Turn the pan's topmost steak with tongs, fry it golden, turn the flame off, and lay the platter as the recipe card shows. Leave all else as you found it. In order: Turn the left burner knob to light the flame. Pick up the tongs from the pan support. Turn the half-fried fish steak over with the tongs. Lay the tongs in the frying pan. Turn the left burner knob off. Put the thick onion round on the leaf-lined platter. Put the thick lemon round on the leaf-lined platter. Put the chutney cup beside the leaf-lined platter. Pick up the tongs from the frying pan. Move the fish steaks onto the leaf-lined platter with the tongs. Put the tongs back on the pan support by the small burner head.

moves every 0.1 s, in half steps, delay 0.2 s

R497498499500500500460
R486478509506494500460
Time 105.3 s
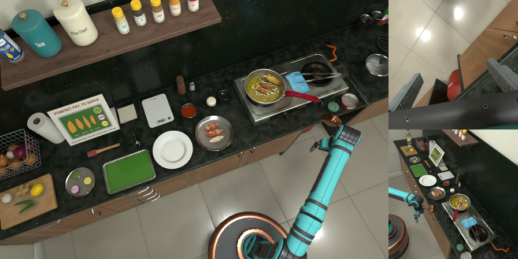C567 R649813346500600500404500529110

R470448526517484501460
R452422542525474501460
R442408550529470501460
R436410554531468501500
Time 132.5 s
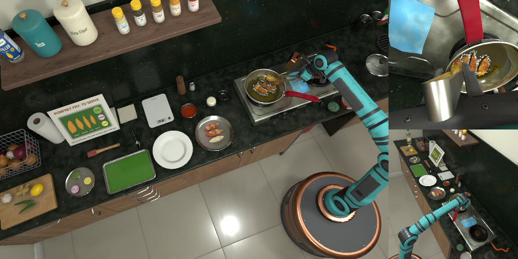C567 R630811457470594519446500416031

R501496497500500500490
R501486494500500500490
R497468492
R495448484
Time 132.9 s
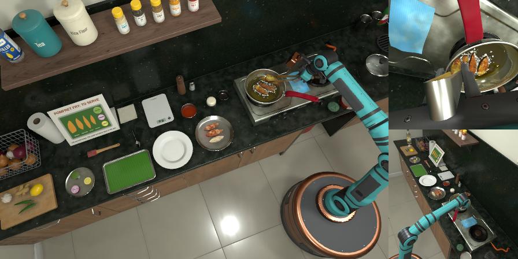C567 R630811456470593519446500416027

R487434475
R487438473501500502500
R490458480
hold
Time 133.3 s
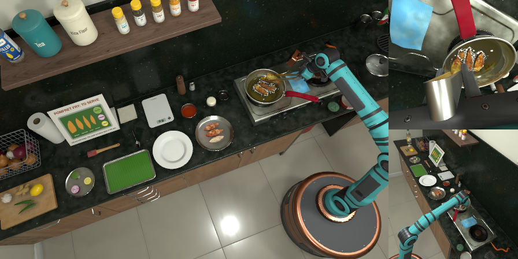C567 R629804454470593519446500416027

hold
R502496499
hold
R501492497504498500500
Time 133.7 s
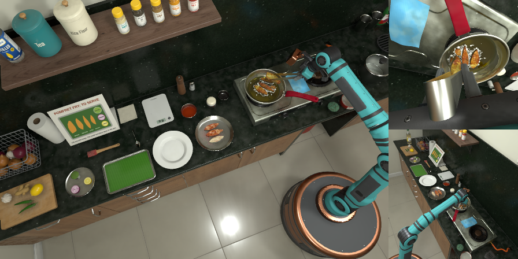C567 R628800452470593519446500416027

R490482488517486487500
R476470480532472472500
R463462471543460462500
R459458470546456459500
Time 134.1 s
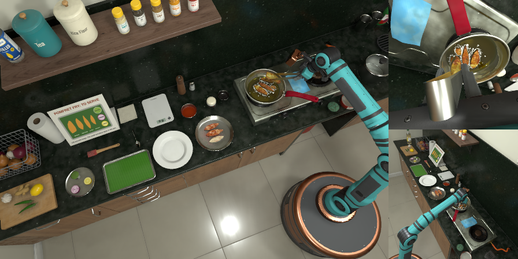C567 R627799452473593523450506414027

R456460472544454457500
R456464474543452456500
R453470476540450453500
R451474477537450452500
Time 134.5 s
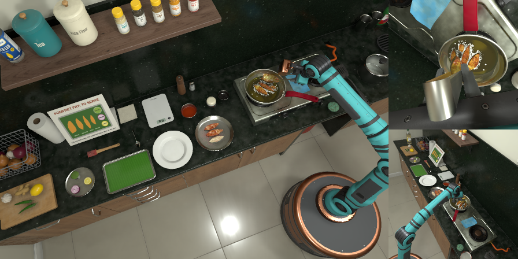C567 R620793447487590541478538410027

R450476479536450452500
R448480479533450453500
R449484479533448452500
R448486477530446452500
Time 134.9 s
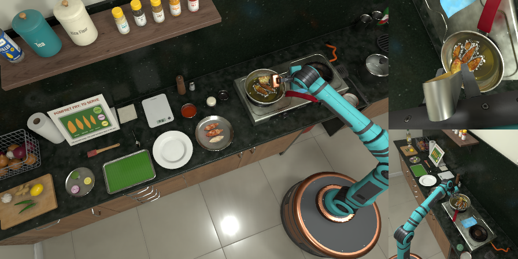C567 R611789444497582558517557420027

R449490478529444454500
R448494478528444454500
R448498478527442455500
R450502478527442456500
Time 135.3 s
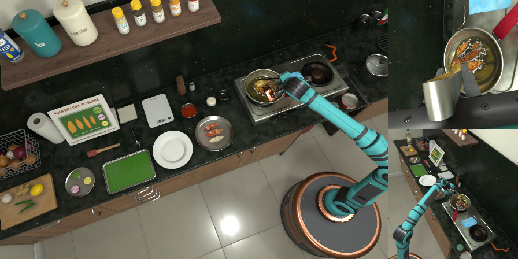C567 R602788441499571571556559442027

R457504481526440457500
R466508482528440458500
R475514484528438462500
R482518486530438464500
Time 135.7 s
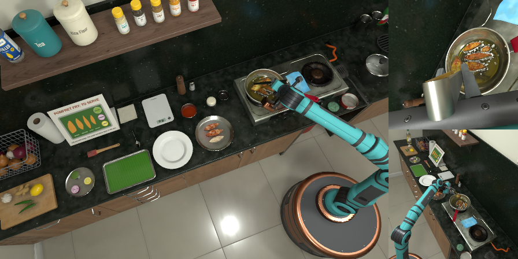C567 R594789438490561579584547474027

R490522487530436466500
R498526486531436467500
R506532482535440473500
R513534478537448479500
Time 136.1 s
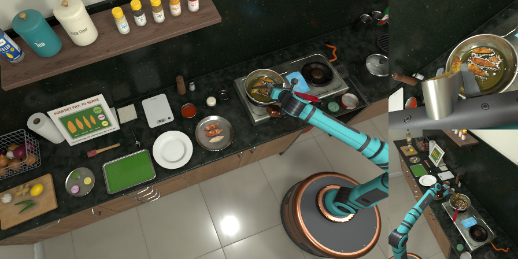C567 R590792436473551582595528514027

R519538470541458487500
R522540466543466494500
R521538466539474501500
R517532468532482504500
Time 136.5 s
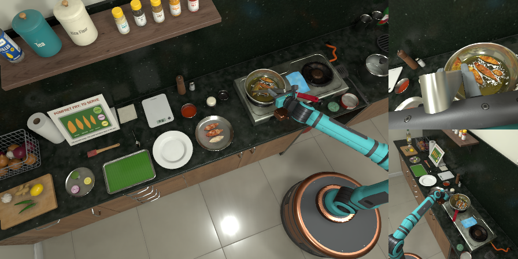C567 R592798432454537581589510545027

R515528474525490505500
R514526478522492507500
R513526480521494509500
R513526480519496511500
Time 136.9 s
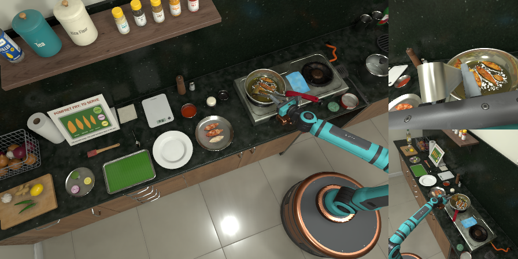C567 R594804428446520582584502555027

R513528480519498511500
R514528480521500512500
R516536477525500517500
R518542474530500520500
